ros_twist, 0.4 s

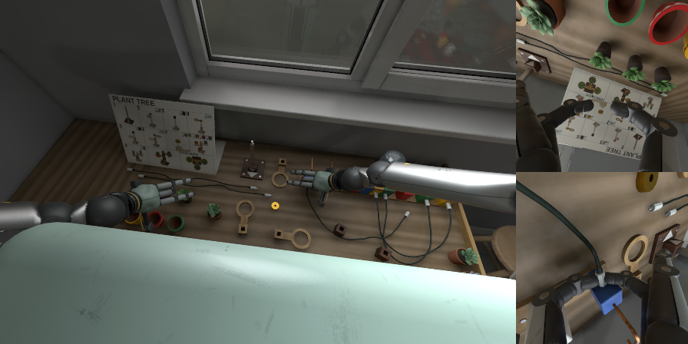R 494 -149 801, 25 48 -84, 10 85 51, 5, tips 0 -13 128, 23 84 143, 0 10 131, -23 78 145. L 346 354 940, 58 -2 -81, -19 97 -16, 22, tips 0 21 129, 23 -103 129, 0 -19 131, -23 -103 129. Base. Camera 117 9 1556, 48 6 -87, 12 -99 0

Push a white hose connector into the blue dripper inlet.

right_twist: {linear: {x: -0.013, y: 0.001, z: -0.003}, angular: {x: 0.00, y: 0.00, z: 0.00}}
right_gripper: {position: 0.000}
right_thumb: {thumb_x: 0.000, thumb_y: 0.000, thumb_z: 0.000}
right_index: {index_x: 0.000, index_y: 0.000, index_z: 0.000}
right_middle: {middle_x: 0.000, middle_y: 0.000, middle_z: 0.000}
right_ring: {ring_x: 0.000, ring_y: 0.000, ring_z: 0.000}
left_twist: {linear: {x: 0.001, y: 0.000, z: -0.001}, angular: {x: 0.00, y: 0.00, z: 0.00}}
left_gripper: {position: 0.021}
left_thumb: {thumb_x: 0.000, thumb_y: 0.000, thumb_z: 0.000}
left_index: {index_x: 0.000, index_y: 0.000, index_z: 0.000}
left_middle: {middle_x: 0.000, middle_y: 0.000, middle_z: 0.000}
left_ring: {ring_x: 0.000, ring_y: 0.000, ring_z: 0.000}
cmd_vel: {linear: {x: 0.001, y: 0.000}, angular: {z: 0.000}}
